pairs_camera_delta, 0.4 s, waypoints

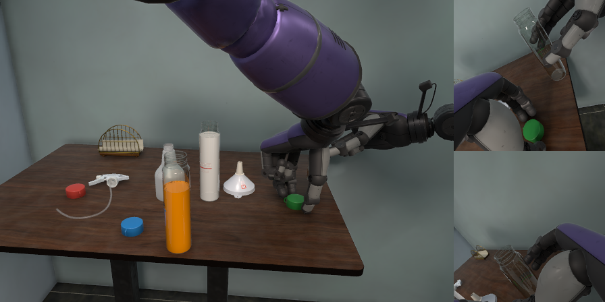R 283 -20 1008, -90 44 -3, -20 -35 91, 87, tips 26 25 218, 41 138 219, 12 138 220, -17 70 116, -38 68 104. L 185 121 887, -1 93 36, 36 34 -87, 65, tips 27 -39 216, 41 -130 219, 11 -131 218, -17 -70 108, -37 -70 97. Camera 451, 2 -93 -36

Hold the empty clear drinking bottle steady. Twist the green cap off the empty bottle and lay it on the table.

R: position x=-1 y=+0 z=+0 rotation rx=+0.3 ry=-0.5 rz=+0.0 grip=+1 thumb thumb_x=+0 thumb_y=+0 thumb_z=+0 index index_x=+0 index_y=+0 index_z=+0 middle middle_x=+0 middle_y=+0 middle_z=+0 ring ring_x=+0 ring_y=+0 ring_z=+0 little little_x=+1 little_y=+0 little_z=-1 | L: position x=+1 y=-37 z=-14 rotation rx=+0.1 ry=-0.3 rz=+0.0 grip=+15 thumb thumb_x=-2 thumb_y=+10 thumb_z=+2 index index_x=+0 index_y=-6 index_z=+0 middle middle_x=+0 middle_y=-4 middle_z=+2 ring ring_x=+0 ring_y=+1 ring_z=+3 little little_x=+0 little_y=+0 little_z=+2
